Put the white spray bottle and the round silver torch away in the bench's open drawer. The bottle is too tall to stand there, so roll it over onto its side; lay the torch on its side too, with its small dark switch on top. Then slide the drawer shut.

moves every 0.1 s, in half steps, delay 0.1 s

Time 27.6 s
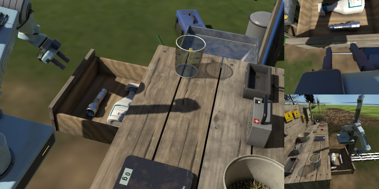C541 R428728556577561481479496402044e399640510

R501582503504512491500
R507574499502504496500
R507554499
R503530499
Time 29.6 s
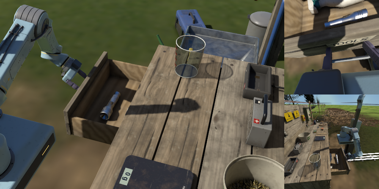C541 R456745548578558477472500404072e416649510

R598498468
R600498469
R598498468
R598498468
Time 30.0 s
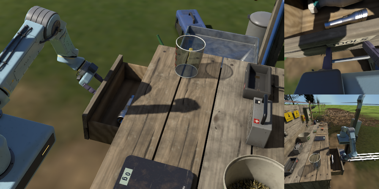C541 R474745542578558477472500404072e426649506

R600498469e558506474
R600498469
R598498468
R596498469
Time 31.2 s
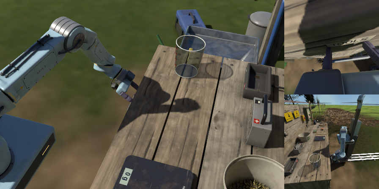C541 R511746531578558477472500404072e446653496

R529498489
hold
hold
R501490498
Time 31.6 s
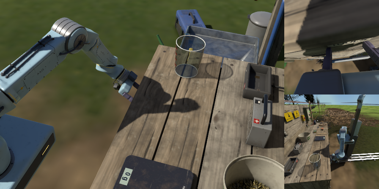C541 R512746531578558477472500404072e447653496

R480480504
R454472514
R433470522
R434470520
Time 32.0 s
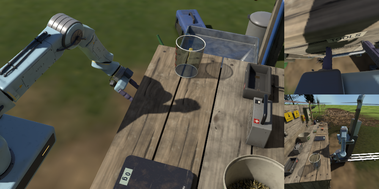C541 R504740533578558476471500404072e442647497

R441472517
R456480515
R469486510
R485494504
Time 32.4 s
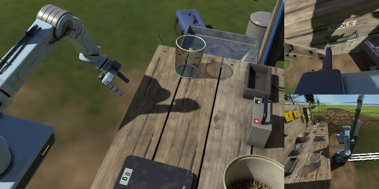C541 R494736536578557476471500404072e435642499

hold
hold
hold
hold
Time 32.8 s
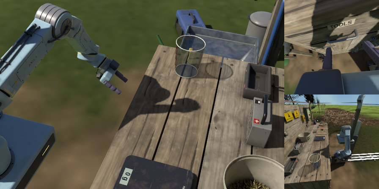C541 R493735536578557476471500404072e435642499

hold
hold
hold
hold
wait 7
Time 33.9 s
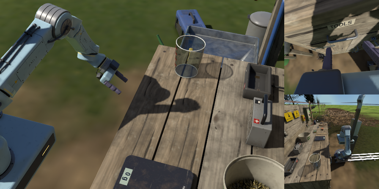C541 R493735536578557476471500404072e435642499

done
